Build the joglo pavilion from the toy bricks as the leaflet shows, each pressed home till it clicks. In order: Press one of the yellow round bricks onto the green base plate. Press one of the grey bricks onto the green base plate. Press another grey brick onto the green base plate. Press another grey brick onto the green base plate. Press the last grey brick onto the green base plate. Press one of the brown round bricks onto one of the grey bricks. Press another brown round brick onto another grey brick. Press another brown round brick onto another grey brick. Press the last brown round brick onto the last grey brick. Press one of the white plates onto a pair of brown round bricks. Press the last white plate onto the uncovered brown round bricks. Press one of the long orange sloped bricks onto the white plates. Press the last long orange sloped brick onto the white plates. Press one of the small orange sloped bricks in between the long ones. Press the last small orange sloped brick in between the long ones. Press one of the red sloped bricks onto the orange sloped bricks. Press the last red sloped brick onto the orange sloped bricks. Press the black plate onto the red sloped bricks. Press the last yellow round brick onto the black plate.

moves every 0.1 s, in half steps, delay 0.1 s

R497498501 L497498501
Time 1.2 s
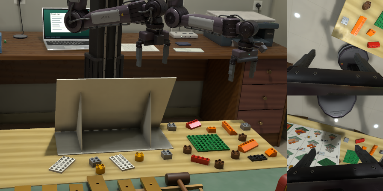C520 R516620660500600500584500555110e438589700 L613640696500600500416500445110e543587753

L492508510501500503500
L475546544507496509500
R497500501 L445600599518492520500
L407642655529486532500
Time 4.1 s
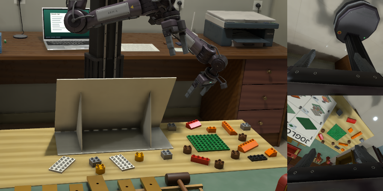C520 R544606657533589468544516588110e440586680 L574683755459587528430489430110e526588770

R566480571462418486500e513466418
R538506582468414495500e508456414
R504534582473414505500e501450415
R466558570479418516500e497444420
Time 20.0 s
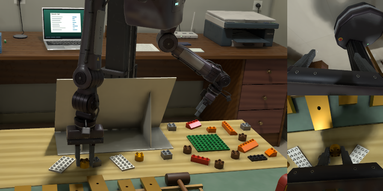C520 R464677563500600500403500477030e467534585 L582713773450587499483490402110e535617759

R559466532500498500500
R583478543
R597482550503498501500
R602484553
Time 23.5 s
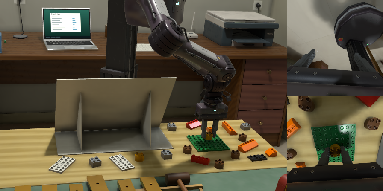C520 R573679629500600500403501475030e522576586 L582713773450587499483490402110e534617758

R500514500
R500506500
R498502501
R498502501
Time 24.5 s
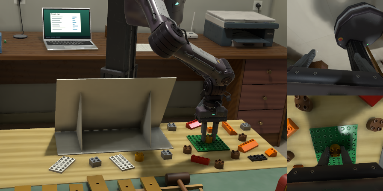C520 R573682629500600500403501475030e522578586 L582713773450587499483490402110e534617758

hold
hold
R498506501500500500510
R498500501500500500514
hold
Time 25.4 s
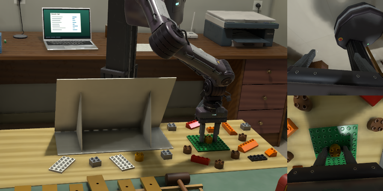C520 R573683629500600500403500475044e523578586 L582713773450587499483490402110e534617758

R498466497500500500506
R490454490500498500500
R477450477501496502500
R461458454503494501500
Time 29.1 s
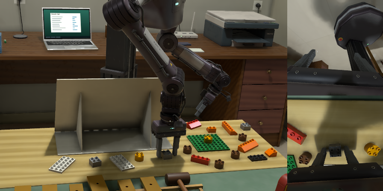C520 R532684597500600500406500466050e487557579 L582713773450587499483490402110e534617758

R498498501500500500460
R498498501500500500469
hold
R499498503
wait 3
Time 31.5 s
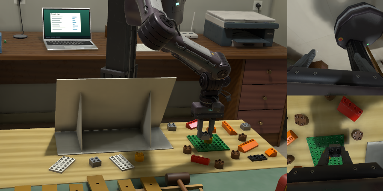C520 R567675620500600500403500476030e514570581 L582713773450587499483490402110e534617758

hold
R500510500
R499524498
R498528501
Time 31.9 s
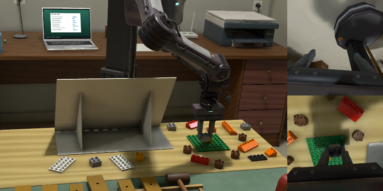C520 R568677619500600500403500476030e514571581 L582713773450587499483490402110e534617758

R498526501
R498516501
R498506501
R498502501
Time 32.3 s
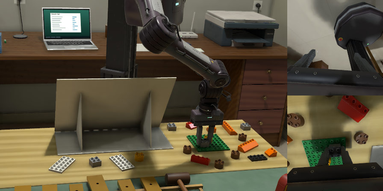C520 R568682619500600500403500475030e515573582 L582713773450587499483490402110e534617758

R498504501
R498502501498500501500
hold
hold
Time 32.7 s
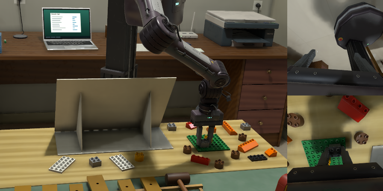C520 R568682619500600500403500475030e515574583 L582713773450587499483490402110e534617758

R498506501
R498510501
R498514501
R498516501
hold
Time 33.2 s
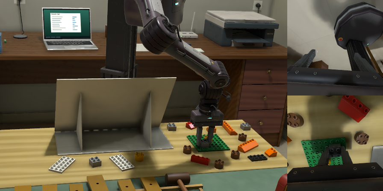C520 R568683619500600499403500475030e516574583 L582713773450587499483490402110e534617758

R498512501
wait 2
R498506501500500500510
R498502501500500500514
R498500501
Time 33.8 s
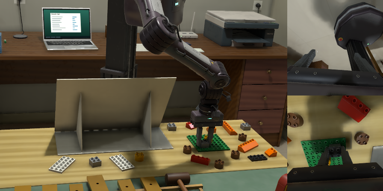C520 R568683619500600500403500475030e515574583 L582713773450587499483490402110e534617758

hold
hold
hold
hold
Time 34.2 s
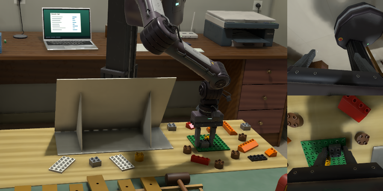C520 R568683619500600500403500475044e515574583 L582713773450587499483490402110e534617758

R498496501
R500480500
R502462503499500498505
R512450514
R525448526
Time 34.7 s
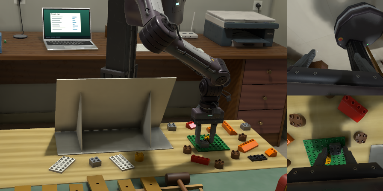C520 R568679620500600500403500475044e515573582 L582713773450587499483490402110e534617758

R548456549e559504515
R568466570501498502500
R579474579
R582480584e605512554
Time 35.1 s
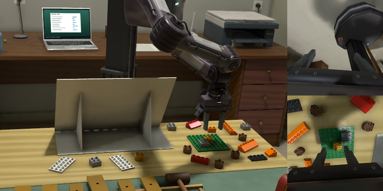C520 R578669630500600500403500475049e526573585 L582713773450587499483490402110e534617758

R582486587e612492561
R583492586e611482569
R585498585499498498500e597492581
R582504584
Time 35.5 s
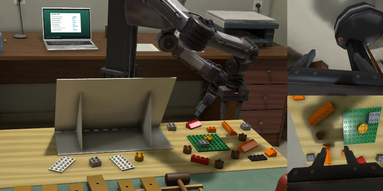C520 R597666649500600500403500475049e549573598 L582713773450587499483490402110e534617758

R576510579
R566514568
R546520549
R525524526
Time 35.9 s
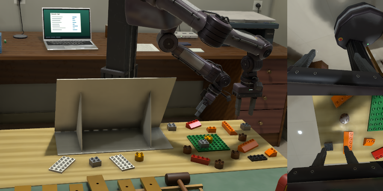C520 R615669666500600500404500474049e565574618 L582713773450587499483490402110e534617758

R510514510
hold
R498500497
hold
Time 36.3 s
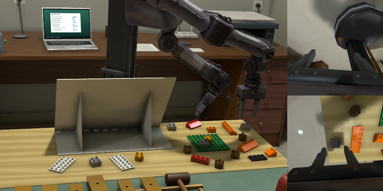C520 R618672670500600500404500474049e567575625 L582713773450587499483490402110e534617758

R496502498
R496514498
R497530495
R498542497501498502500
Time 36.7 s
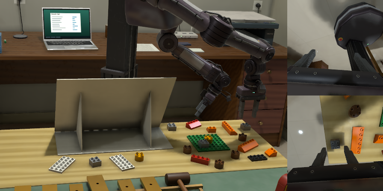C520 R618673670500600500404500474049e567576625 L582713773450587499483489402110e534617758

R498546497
R497538499
R497522499
R497510499
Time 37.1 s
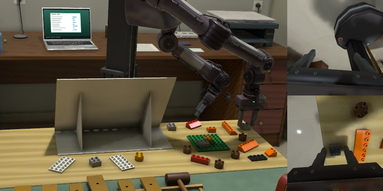C520 R618683669499600500404499473049e566580629 L582713773450587499483489402110e534617758

hold
hold
R497496499499500498460
R497498499499500498460
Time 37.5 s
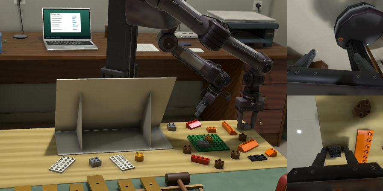C520 R618685669499600500404499473049e566581630 L582713773450587499483490402110e534617758

R499498498502500499460
hold
R497498499500500500463
hold
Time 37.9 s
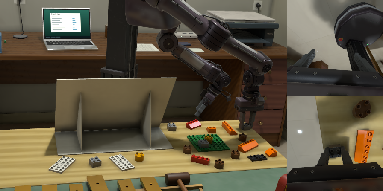C520 R618684669500600500404500473031e566580629 L582713773450587499483489402110e534617758

hold
hold
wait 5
R497498495
hold
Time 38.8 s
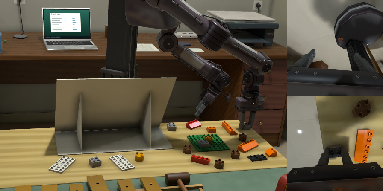C520 R618684669500600500404500473030e566580630 L582713773450587499483489402110e534617758

R496498498
hold
hold
R497482499
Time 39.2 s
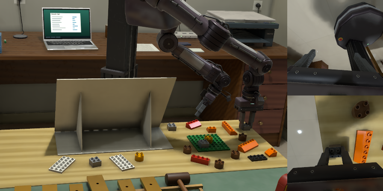C520 R618684669500600500404500473030e566580629 L582713773450587499483489402110e534617758

R496462498
R494444495
R485438489
R469446475
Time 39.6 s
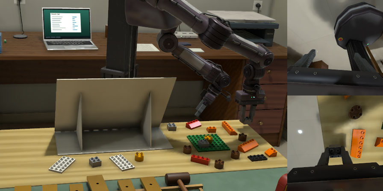C520 R617675668500600500404500473030e566578625 L582713773450587499483489402110e534617758

R446462460
R427474443500502500500e454488420
R412484432e441488414
R408494430501502502500e431490417
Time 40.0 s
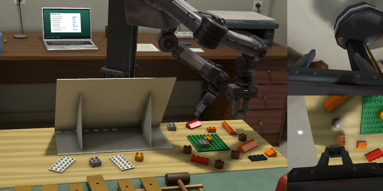C520 R605667658501600500404500474030e559574610 L582713773450587499483489402110e534617758

R408502430
R414510435
R425518445500502500500
R447524461
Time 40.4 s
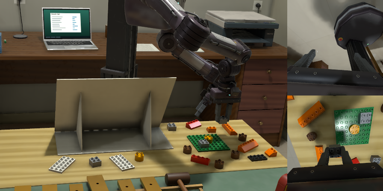C520 R585669643500600500403500474030e542572592 L582713773450587499483490402110e534617758

R470528477
R486526490
R495518496
R497508499
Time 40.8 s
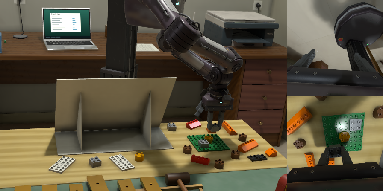C520 R579674638500600500403500475030e534573588 L582713773450587499483490402110e534617758

hold
hold
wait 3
R499498503
hold
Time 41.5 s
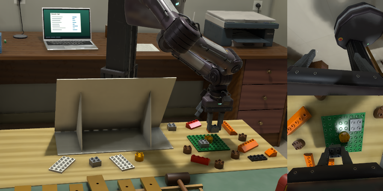C520 R579675638500600500403500475030e534574589 L582713773450587499483490402110e534617758

hold
hold
R498512501
R499524503
R498528501
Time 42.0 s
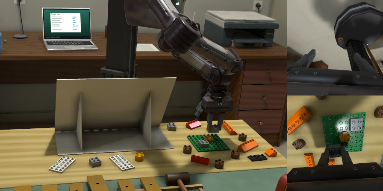C520 R579676638500600500403500475030e534574589 L582713773450587499483490402110e534617758

R500526500
R498518501
R498508501
hold
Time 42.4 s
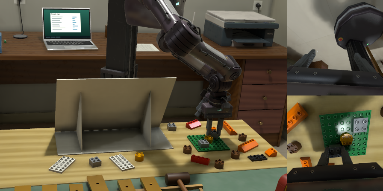C520 R579682639500600500403500475030e535577591 L582713773450587499483490402110e534617758

R497502499
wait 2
R497508499
R497512499
R497514499
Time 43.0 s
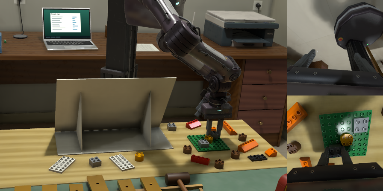C520 R579682639500600500403500475030e535577591 L582713773450587499483490402110e534617758

R497516499
R497514499
hold
hold
R497508499500500500510
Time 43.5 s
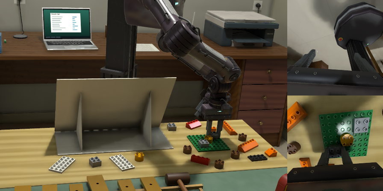C520 R579683639500600500403500475030e535577591 L582713773450587499483490402110e535617758

R497502499500500500514
hold
R497500499
hold
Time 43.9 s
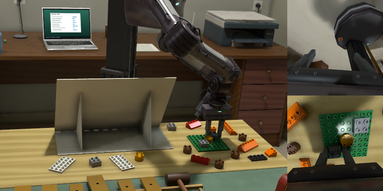C520 R579683638500600500403500475044e535577591 L582713773450587499483490402110e534617758

R498494501
R498478501500498500500
R497462502500496500505
R488452508503488501500
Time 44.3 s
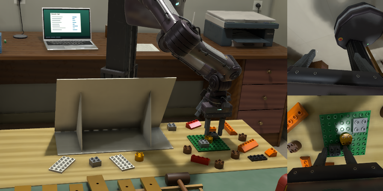C520 R579680639500600500403500474049e534577590 L582713773450587499483490402110e534617758

R474450515507474503500
R457460522513456505500e488474482
R444476529517440510500e494478487
R438484533516434513500
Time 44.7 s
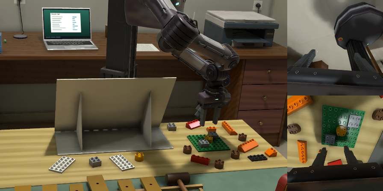C520 R572671642496600507413500450049e532571587 L582713773450587499483490402110e534617758

R435486535515432514500
R433488534514430517500
R434492531512430518500
R431496530509432520500e553494524
